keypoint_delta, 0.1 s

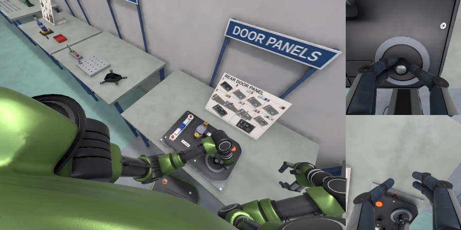R 523 658 60, 0 100 0, -19 0 -98, 38, tips 0 -28 146, 12 27 147, -12 27 146. L 252 753 150, -3 100 3, 68 5 -73, 19, tips 0 16 143, 12 -20 146, -12 -20 146. Base. Camera 828, 0 85 53, 100 0 0

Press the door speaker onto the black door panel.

R499500500502500504500500495t500500500i500500500m500500500 L499496501491499509510501489t500491496i500509498m500507498 B500500500
